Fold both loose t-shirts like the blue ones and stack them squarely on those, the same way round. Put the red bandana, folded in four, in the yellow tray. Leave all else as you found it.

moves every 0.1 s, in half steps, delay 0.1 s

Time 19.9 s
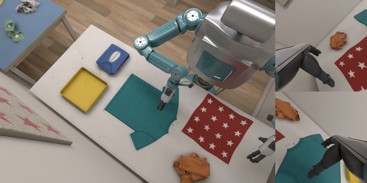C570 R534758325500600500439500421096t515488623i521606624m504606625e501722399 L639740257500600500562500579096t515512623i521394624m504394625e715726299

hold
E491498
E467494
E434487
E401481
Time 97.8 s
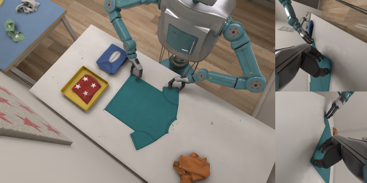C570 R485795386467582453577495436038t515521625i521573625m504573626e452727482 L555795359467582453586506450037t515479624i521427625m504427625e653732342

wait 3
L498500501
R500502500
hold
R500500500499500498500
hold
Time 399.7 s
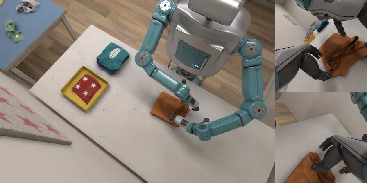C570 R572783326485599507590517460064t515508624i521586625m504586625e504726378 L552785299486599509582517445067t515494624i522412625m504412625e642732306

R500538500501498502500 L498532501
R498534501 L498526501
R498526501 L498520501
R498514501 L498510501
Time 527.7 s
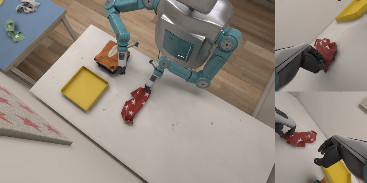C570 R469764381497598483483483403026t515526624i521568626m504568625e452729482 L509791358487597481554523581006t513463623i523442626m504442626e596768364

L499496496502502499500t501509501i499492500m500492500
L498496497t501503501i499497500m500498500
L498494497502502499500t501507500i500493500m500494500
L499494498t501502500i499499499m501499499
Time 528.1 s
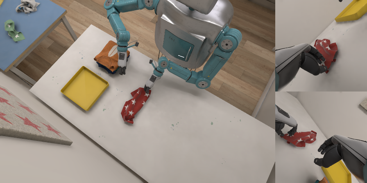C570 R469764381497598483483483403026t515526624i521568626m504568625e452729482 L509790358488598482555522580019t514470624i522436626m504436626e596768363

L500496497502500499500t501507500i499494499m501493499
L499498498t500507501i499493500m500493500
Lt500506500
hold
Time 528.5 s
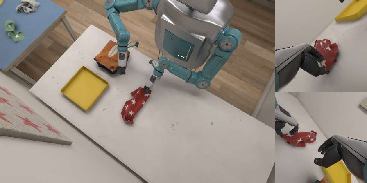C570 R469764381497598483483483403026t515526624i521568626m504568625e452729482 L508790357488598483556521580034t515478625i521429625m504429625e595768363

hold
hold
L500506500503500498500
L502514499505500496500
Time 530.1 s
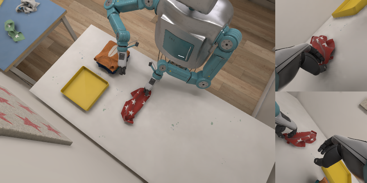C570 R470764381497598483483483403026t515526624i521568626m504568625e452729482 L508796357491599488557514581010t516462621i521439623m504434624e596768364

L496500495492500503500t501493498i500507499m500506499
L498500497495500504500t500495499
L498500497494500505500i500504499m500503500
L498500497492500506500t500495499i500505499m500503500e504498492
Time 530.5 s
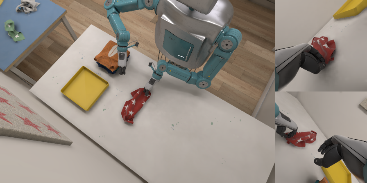C570 R469764381497598483483483403026t515526624i521568626m504568625e452729482 L508796356489598484556520580000t517456620i521444623m504440623e597768363

L498502497492500506500t500494499i500506499m500503500
L498502497490500507500t501494498m500503499
L499502498489500509500t501494498i499506498m500504499
L499500498489500509500t501494498i499507498
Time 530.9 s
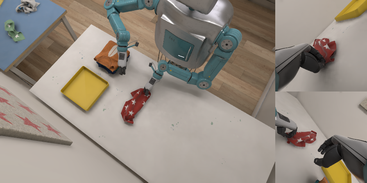C570 R469764381497598483483483403026t515526624i521568626m504568625e452729482 L507796355483596477555529578000t516454620i521446623m504443623e598768363

L499500498492500506500
Lt501493498m501503500
Lt502492497i500508497
hold
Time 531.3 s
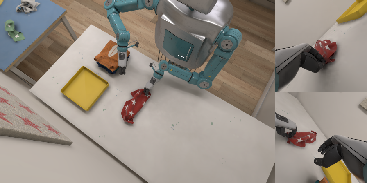C570 R469764381497598483483483403026t515526624i521568626m504568625e452729482 L507796354481594473554533577000t515454621i521446624m505444624e599768363

Lt502491497m500504499
Li499508497
hold
Lt502491496i499509496
Lt502490496m500505498
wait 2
L500494500
L500488500
L502480499i498509497
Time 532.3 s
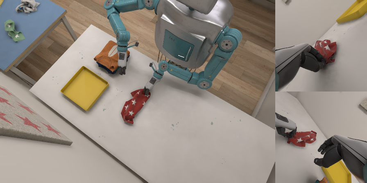C570 R469764381497598483483483403026t515526624i521568626m504568625e452729482 L507795354481595473554533577000t515454621i522447624m504445624e599768363

L504474499
L506468498
L506466495i499510496
L511468491500504497500
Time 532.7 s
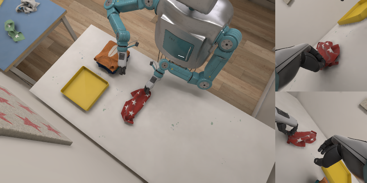C570 R469764381497598483483483403026t515526624i521568626m504568625e452729482 L508789354481594473554533577000t515454621i520446625m504445624e598768362

L514470489502508496500
L521472484503510498500e518490468
L527474482505514496500
L532478476505514496500
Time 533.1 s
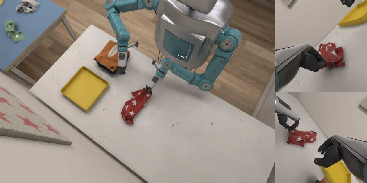C570 R469764381497598483483483403026t515526624i521568626m504568625e452729482 L511783351481595476560530574000t515454621i520446625m504445624e602766356

L535480473505514496500
L536482472505514496500
L536486472505514496500
L536490472503514498500
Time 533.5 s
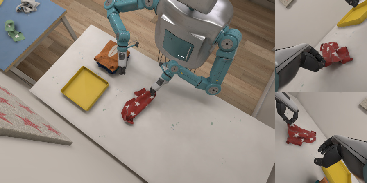C570 R469764381497598483483483403026t515526624i521568626m504568625e452729482 L519779346481597482568526569000t515454621i520446625m504445624e612763349

L536492475502512496500
L535494476502510496500
L535496476502510499500e548474471
L536498475502508499500
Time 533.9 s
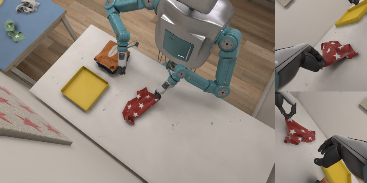C570 R469764381497598483483483403026t515526624i521568626m504568625e452729482 L526777341482597485574523563000t515454621i520446625m504445624e622759343

L535496473502508499500
L535496473502510499500
L536498475502510499500
L535500476502508499500
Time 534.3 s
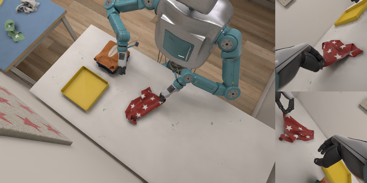C570 R469764381497598483483483403026t515526624i521568626m504568625e451729482 L534777335482597487579522558000t515454621i520446625m504445624e633752339

L531500478500508497500
L527500479500506497500
L522500483502506499500
L517500487
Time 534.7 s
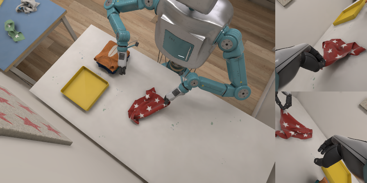C570 R469764381497598483483483403026t515526624i521568626m504568625e451730482 L540777331483598489582521553000t515454621i520446625m504445624e641746336

L513500490500502500500
L506500495500502500500
hold
hold
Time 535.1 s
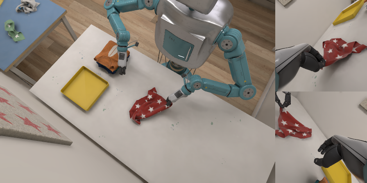C570 R469764381497598483483483403026t515526624i521568626m504568625e451730482 L543777330482598489583521552000t515454621i520446625m504445624e643744336

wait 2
R506502498500502500500
R515504496500504500500 L500500500500504500500
R522506493500506500500 L502500499500506500500
R528508491500508500500 L502500499500506500500
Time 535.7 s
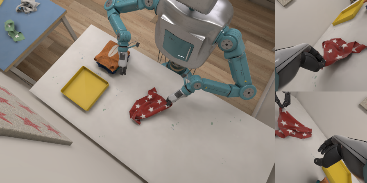C570 R471765381497598483481483403026t515526624i521568626m504568625e452732480 L543777329482598490584521550000t515454621i520446625m504445624e644743336

R537512489502510499500 L500500500498508501500
R543514487503512500500 L500498500498510501500
R548514483503514500500 L502500499501512502500
R549516482502514499500 L500500500501512502500
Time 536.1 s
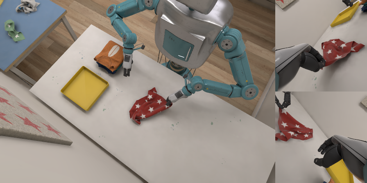C570 R479767378496599484473484405026t515526624i521568626m504568625e456742472 L543776329481598490587521545000t515454621i520446625m504445624e646741335

R549518482502514499500 L500500500500512500500
R549518482500514500500 L500500500500512500500
R551518481501516502500 L500500500501512502500
R551520481503516500500 L502500499500512503500
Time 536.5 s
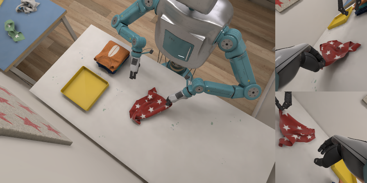C570 R490771375495599485463484408026t515526624i521568626m504568625e465753461 L543776329480598492590522537000t515454621i520446625m504445624e647738333

R548520481502514499500 L502500499498512501500
R548520481502514499500 L500500500500512500500
R547522479502514499500 L500500500500514500500
R547522479502516499500e544522456 L502500499500514500500
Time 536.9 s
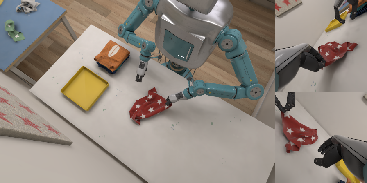C570 R500775371494599487453486413026t515526624i521568626m504568625e475760451 L543776329478597494593522529000t515454621i520446625m504445624e649735332

R547522479500518500500 L500500500501512502500
R544522479500518500500 L500500500501512502500
R544522479502516499500 L500502500500512500500
R541522478502516499500 L500500500498512501500
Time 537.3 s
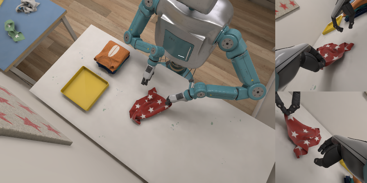C570 R510780366493599489442487420026t515526624i521568626m504568625e485764442 L543777329477597496595523520000t515454621i520446625m504445624e649733331

R537520482502514499500 L500500500498512501500
R533520484500514500500 L500500500500512500500
R529518485500512500500 L500500500501512502500
R525516486500510500500 L502500499501510502500
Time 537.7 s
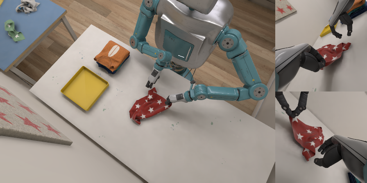C570 R518784362492599491433488426026t515526624i521568626m504568625e495767437 L543776329477597497597524511000t515454621i520446625m504445624e649730330

R519512488502508499500 L502500499500510500500
R515510491502506499500 L499498498500508500500
R512508493500506500500 L499500498500506500500
R509506495 L500500500500504500500
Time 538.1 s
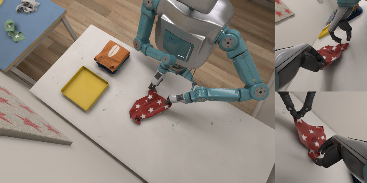C570 R522787360492599492429489430026t515526624i521568626m504568625e499767435 L543776329476597499597524505000t515454621i520446625m504445624e649729329

R506502498500502500500
hold
hold
hold
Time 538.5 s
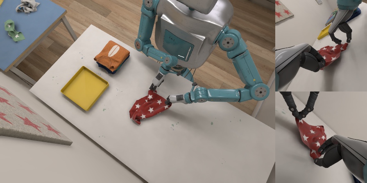C570 R523787360492599492428489431026t515526624i521568626m504568625e500767434 L543776329476597499597524504000t515454621i520446625m504445624e649729329

hold
R500510500e493498500
R498520501
R498526501
R498528501
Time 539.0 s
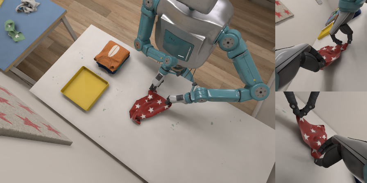C570 R522791360492599492428489431026t515526624i521568626m504568625e499767435 L543776329476597499597524504000t515454621i520446625m504445624e649729329

R498526501
R497522502
R498516501
R500508500t500502500i500498500m500498500
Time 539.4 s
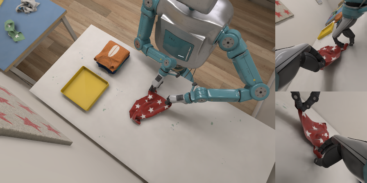C570 R522795360492599492428489431026t515526624i521568626m504568625e499768437 L543776329476597499597524504000t515454621i520446625m504445624e649729329

R499504498498500501500t500504499i500496499m500499500
R498504497497500502500t501510498i500493498m500497499
R495502496497500502500t501515496i500490497m500496498
R495502496496500505500m500496499
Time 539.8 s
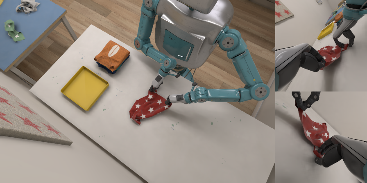C570 R522796360491599491428487431012t516535622i521561624m504565624e499768438 L543776329476597499597524504000t515454621i520446625m504445624e649729329

R496500495495500506500t501511497i500493498m500496499
R498500497494500505500t501508498i499495499m500496500
R498500497494500505500i499495499
R498500497493500508500t501507498i500494499m500497500
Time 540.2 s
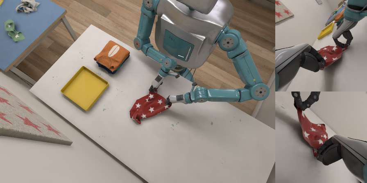C570 R521796359487598487429481432001t516542621i520557623m504560623e499768438 L543776329476597499597524504000t515454621i520446625m504445624e649729329

R496500498493500508500t501508497i500493498m500497499
R497500500493500508500t501509497i500492497m500497499
Rm500497500
Ri499492497m500498500
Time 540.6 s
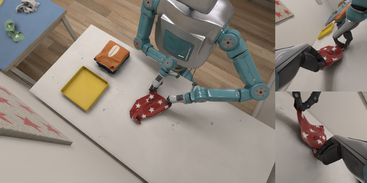C570 R520796358482597482430475433000t516543621i521556624m504556623e499768438 L543776329476597499597524504000t515454621i520446625m504445624e649729329

Rt501509496i499491497m500498500
Rt501510496
hold
Ri500490497m500499500
Rt501511496m500498500
hold
Ri499490496
Rt501512495i499489496m500498499
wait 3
R500496500500498500500 L500496500
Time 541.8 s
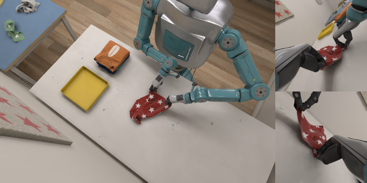C570 R520796358482597482430475433000t516542622i521555625m504554623e499768438 L543776329476597499597524504000t515454621i520446625m504445624e649729329

R498490501500496500500 L499492498
R496484501500494500500 L496488498498498501500
R494478502500494500500 L496486498
R492472503500492500500e478492497 L496482498501496502500
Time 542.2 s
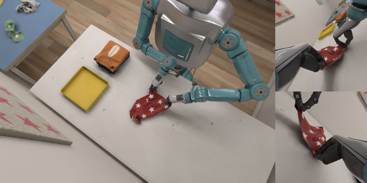C570 R519793359483597482433475430000t516542622i521555625m504554623e497768439 L542774329476597499597524504000t515454621i520446625m504445624e649728329

R491470502502490499500 L496478495501496502500
R490466503502488499500 L496474495500496503500
R487460503500486500500 L495472496500496503500
R485456504500484500500 L494468495500494503500
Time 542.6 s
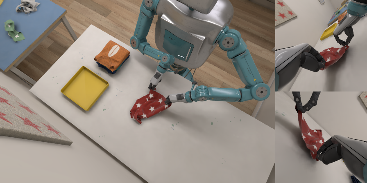C570 R517785359485597481439475425000t516542622i521555625m504554623e491766439 L541769328474597498596526507000t515454621i520446625m504445624e649727328

R482456503500484500500 L494466495500494503500
R480456503498484501500 L494466495500494503500
R478456501497482502500 L495466496500494503500
R474458499495482504500e454478505 L495466494500494503500
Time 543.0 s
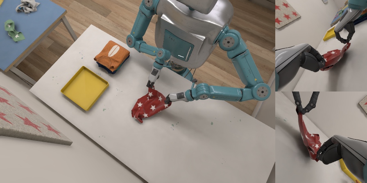C570 R513776360486597478449474418000t516542622i521555625m504553623e484763439 L540762327472596497595528512000t515454621i520446625m504445624e648726327

R472460499497482502500 L496466495498494504500
R469458499497482502500 L496466495498494504500e500486493
R472458499496482501500 L496464495496494505500
R472460499494484502500 L496466495496494505500
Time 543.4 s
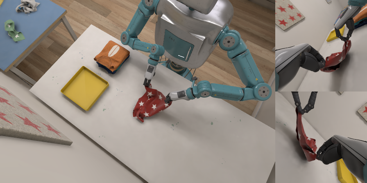C570 R507767359488596473461471413000t516542622i521555624m504553623e475758441 L539754326469595494594531515000t515454621i520446625m504445624e648724326

R470458498495484504500 L495466496498494504500
R470458498497482502500 L495466496498496504500
R473458498497482502500 L496466495498496504500
R476458498497484502500 L496464495496494505500
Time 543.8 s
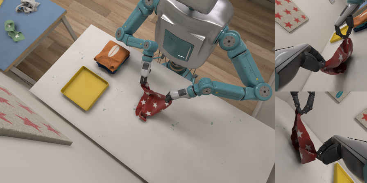C570 R501758359490595469473467409000t516542622i521555624m504553623e467752444 L538747325467594491592534518000t515454621i520446625m504445624e648723325

R479456499495484504500 L498466497498494507500
R482456499495486504500e466466508 L496466495499494506500
R482456499495488504500 L496466495498494504500
R482454499495488504500 L496466498498494504500
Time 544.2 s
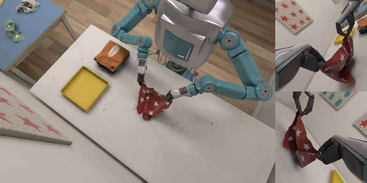C570 R497749358491593465484464408000t515542622i521555624m504553623e460745445 L537739324464592488590538522000t515454621i520446625m504445624e647721324

R484454499494488505500 L496466498496494505500
R484454499494488505500 L496464495496494505500
R484454499494488505500 L498466497498494504500
R484454499495488504500 L498466497499494506500
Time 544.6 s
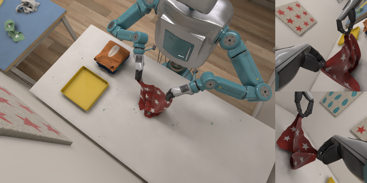C570 R494739358491591460493459409000t515542622i521555624m504553623e455739446 L536732323461591485587542525000t515454621i520446625m504445624e645720323

R484452499494488502500 L498464497499494506500
R487452500495488504500t502513495 L498464497496494505500
R487452500494488505500 L498466497496494505500
R489454499494490505500 L498468497498496504500
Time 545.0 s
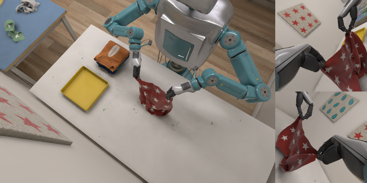C570 R491728358492589456503456410000t515543622i521555624m504553623e451733447 L536725322458589481584546528000t515454621i520446625m504445624e643719321

R490456500495490504500 L496470498498496504500
R492462499497492502500i499489496m500498500 L497474500498496504500
R492466499497492502500 L499476498498496504500
R496472501497492502500 L500478497500496503500
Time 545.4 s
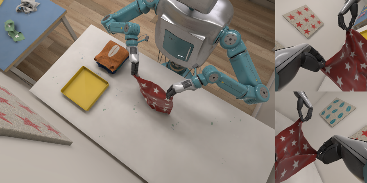C570 R489720357493588453510453412000t515542622i520555625m504553623e449728447 L535719322456587479582548530000t515454621i520446625m504445624e641718320

R497474500497494502500t502514495i500488496m500498499 L499482498498496501500
R497480500497496502500 L498486501498498501500
R497486500 L500492500
Rt502515494i499488495m501497499 L500494500
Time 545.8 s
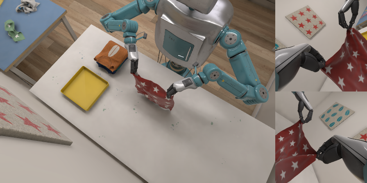C570 R488716357493587451513452413000t515543623i522554625m504553624e448726447 L535716321456587478581549531000t515454621i520446625m504445624e639717319

R500498500
hold
hold
R500500500500498500500
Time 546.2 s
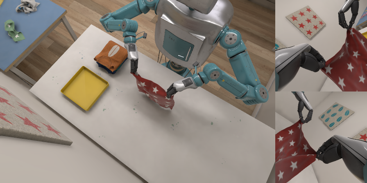C570 R488715357493587451513452413000t516543623i522554625m505553624e448726447 L535715321456587478581549531000t515454621i520446625m504445624e639717319

hold
hold
hold
hold
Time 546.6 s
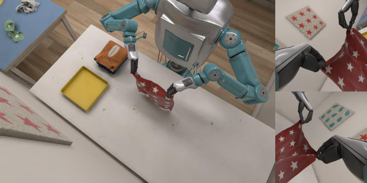C570 R488715357493587451514452414000t516543623i522554625m505553624e448726447 L535715321456587478581549531000t515454621i520446625m504445624e639717319

hold
hold
hold
hold
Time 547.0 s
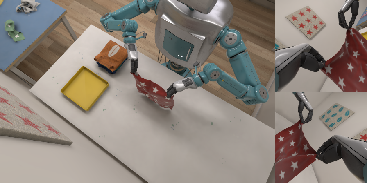C570 R488715357493587451514452414000t516543623i522554625m505553624e448726447 L535715321456587478581549531000t515454621i520446625m504445624e639717319

hold
hold
hold
hold
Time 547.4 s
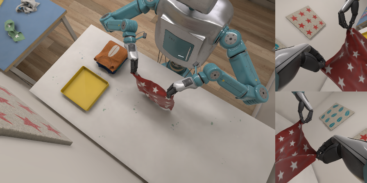C570 R488715357493587451514452414000t516543623i522554625m505553624e448726447 L535715321456587478581549531000t515454621i520446625m504445624e639717319

hold
hold
hold
hold
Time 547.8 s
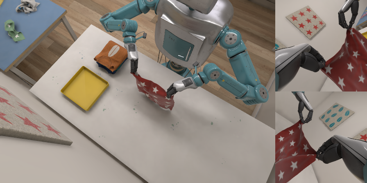C570 R488715357493587451514452414000t516543623i522554625m505553624e448726447 L535715321456587478581549531000t515454621i520446625m504445624e639717319

hold
hold
hold
hold
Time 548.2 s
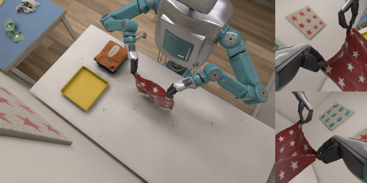C570 R488715357493587451514452414000t516543623i522554625m505553624e448726447 L535715321456587478581549531000t515454621i520446625m504445624e639717319

R500498500500502500500 L500500497
R501498502500504500500 L499498496
R502498503502506499500 L498498491502502499500
R502496503503506498500 L497496490500502497500
R502494503503508498500 L495496486500504497500
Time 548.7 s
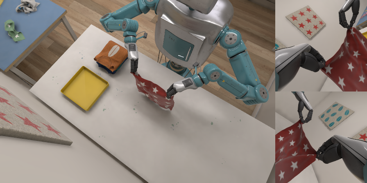C570 R488715358492587451511452413000t516543623i522554625m505553624e448725446 L535715320456587479582549531000t515454621i520446625m504445624e639717319

R504494505504510499500 L493494485502504496500
R505494506504512499500 L494494482502506496500
R505494506506514498500 L494492479501506494500
R505492506506514498500 L494494479501506494500
